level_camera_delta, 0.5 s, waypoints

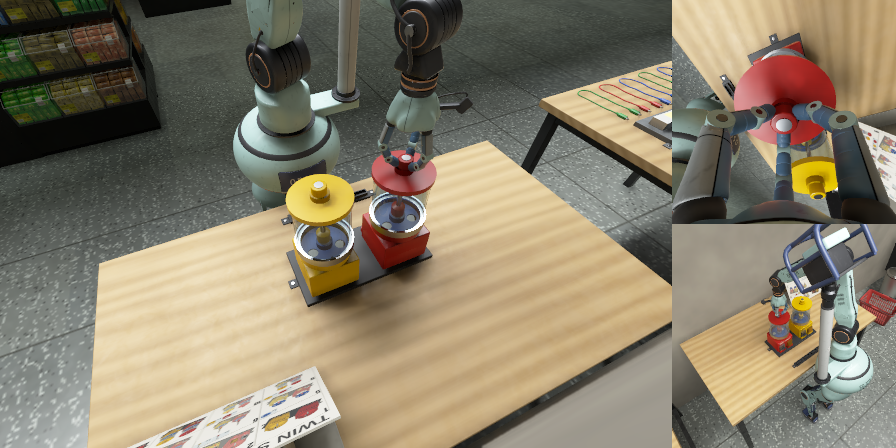R 130 422 531, 1 100 1, -46 1 -89, 24, tips 0 -20 144, 17 10 145, -18 10 145. Base. Camera 718, -2 76 65, 100 3 0

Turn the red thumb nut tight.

R500496500499551500486t500524486i468483475m531482476 B500500500
